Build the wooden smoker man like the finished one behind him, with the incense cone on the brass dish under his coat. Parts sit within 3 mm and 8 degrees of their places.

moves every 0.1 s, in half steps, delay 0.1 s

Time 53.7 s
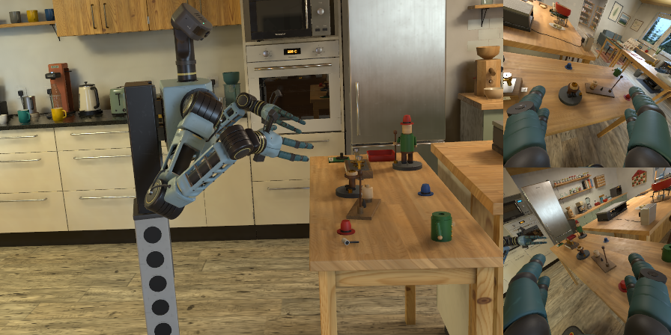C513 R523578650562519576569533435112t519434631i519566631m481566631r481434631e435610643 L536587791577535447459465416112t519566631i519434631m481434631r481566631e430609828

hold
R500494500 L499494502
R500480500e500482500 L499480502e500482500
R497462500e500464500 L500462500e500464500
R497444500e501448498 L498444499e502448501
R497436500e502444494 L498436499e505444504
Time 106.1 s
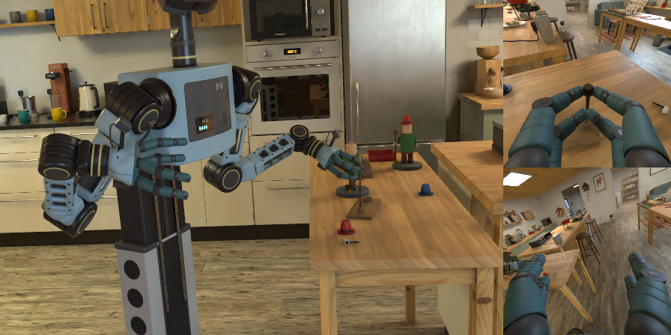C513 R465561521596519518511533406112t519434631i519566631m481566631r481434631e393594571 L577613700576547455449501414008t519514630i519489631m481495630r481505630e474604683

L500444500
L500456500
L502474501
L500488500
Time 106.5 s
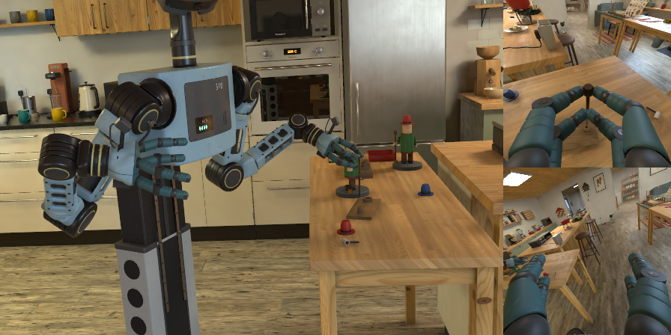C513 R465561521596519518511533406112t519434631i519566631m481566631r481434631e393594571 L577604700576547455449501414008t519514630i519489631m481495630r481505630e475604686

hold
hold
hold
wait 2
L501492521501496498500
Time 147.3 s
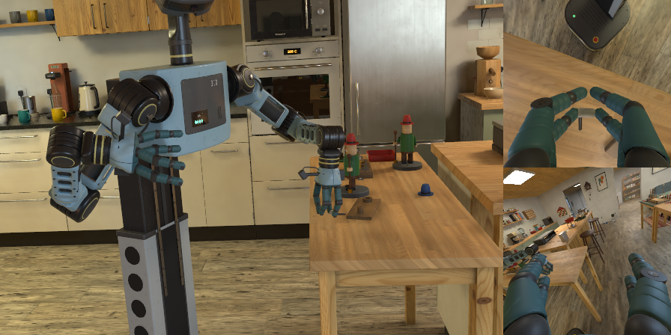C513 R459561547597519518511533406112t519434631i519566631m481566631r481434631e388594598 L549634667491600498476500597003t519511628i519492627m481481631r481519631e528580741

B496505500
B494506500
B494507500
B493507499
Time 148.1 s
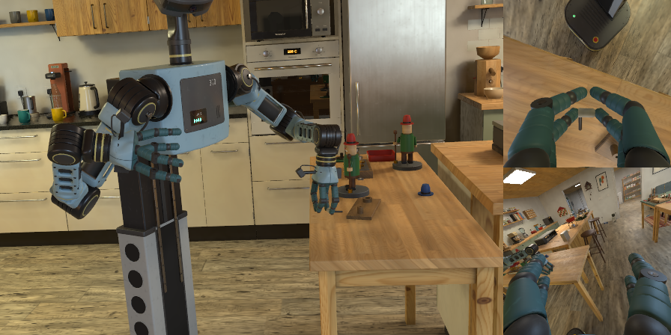C513 R458561554597519518511533406112t519434631i519566631m481566631r481434631e386594605 L547634674491600498476500597003t519511628i519492627m481481631r481519631e527580747

B494507499
B495507500
B495506500
B496505500
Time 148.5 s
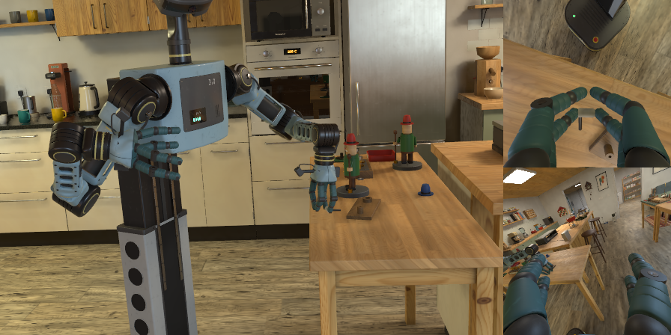C513 R457561558597519517510533406112t519434631i519566631m481566631r481434631e386594609 L547634678491600498476500597003t519511628i519492627m481481631r481519631e526580751

B497503500
B498502500
hold
B499501500
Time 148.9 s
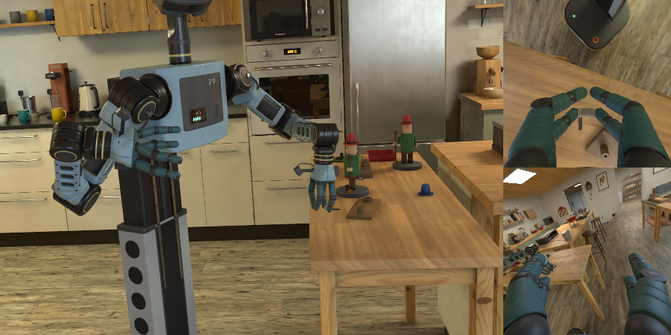C513 R456561560597519517510533406112t519434631i519566631m481566631r481434631e385594611 L546634680491600498476500597003t519511628i519492627m481481631r481519631e526580753

B499502500
B497503500
B496504500
B495505500
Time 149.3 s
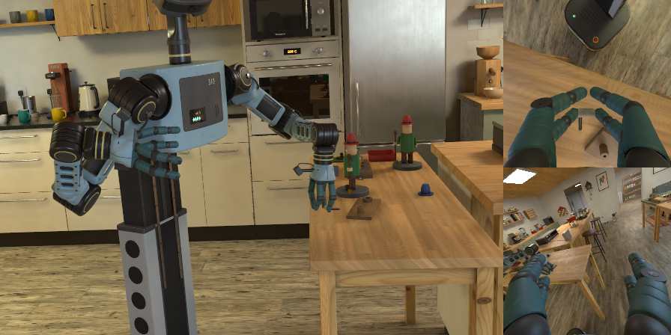C513 R456561561597519517510533406112t519434631i519566631m481566631r481434631e385594612 L546634681491600498476500597003t519511628i519492627m481481631r481519631e526580754

B495506499
B494507499
B494508500
B493508500
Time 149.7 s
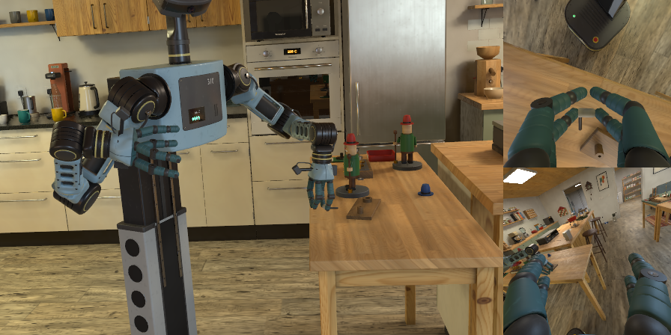C513 R455561564597519517510533406112t519434631i519566631m481566631r481434631e384594615 L546634684491600498476500597003t519511628i519492627m481481631r481519631e525580757

B493508500
B493508500
B494508500
B494507499
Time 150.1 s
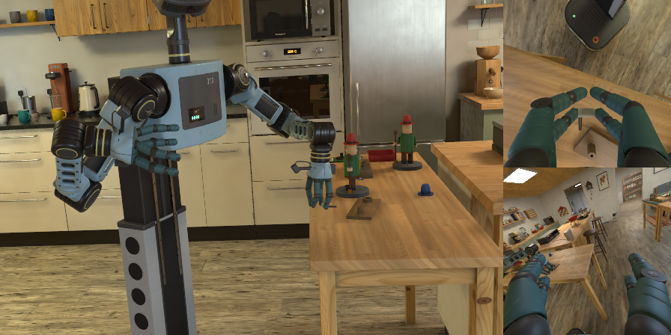C513 R455561568597519517510533406112t519434631i519566631m481566631r481434631e383594619 L545634688491600498476500597003t519511628i519492627m481481631r481519631e525580761

B494507499
B495506500
B496505500
B497503500
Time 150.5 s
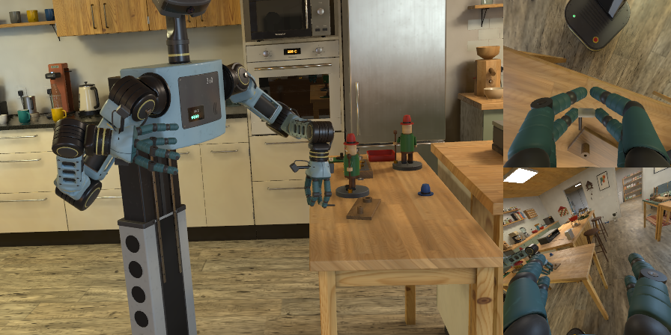C513 R454561572597519517510533406112t519434631i519566631m481566631r481434631e383594623 L544634692491600498477500597003t519511628i519492627m481481631r481519631e524580765

B498502500
hold
B499501500
B498502500
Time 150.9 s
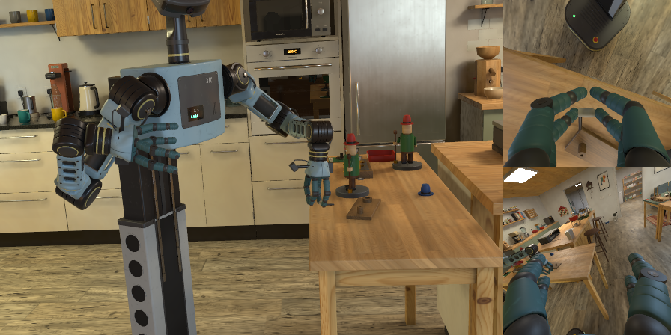C513 R454561573597519517510533406112t519434631i519566631m481566631r481434631e382594624 L544634693491600498477500597003t519511628i519492627m481481631r481519631e524580766

B497503500
B497504500
B496505500
B495507499
